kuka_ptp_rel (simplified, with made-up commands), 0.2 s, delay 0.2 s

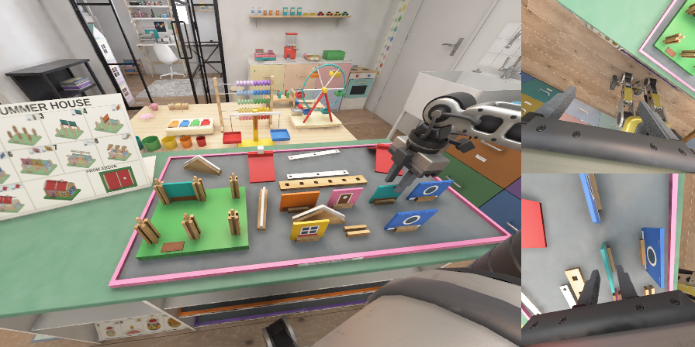R joints 85 107 -89 108 -90 86 -70, 271 -525 89, 0 0 -100, -95 32 0, 30. L joints 20 115 17 125 -47 104 -140, 243 323 318, 0 0 -100, 0 -100 0, 110. Torso joints 358. Base. Head -25 42. Camera 116 -35 438, 67 -32 -67, -42 -91 0

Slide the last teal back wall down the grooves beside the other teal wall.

R: PTP_REL {A1 -1.01, A2 -0.42, A3 -1.48, A4 -0.38, A5 -0.48, A6 -2.43, A7 0.07}
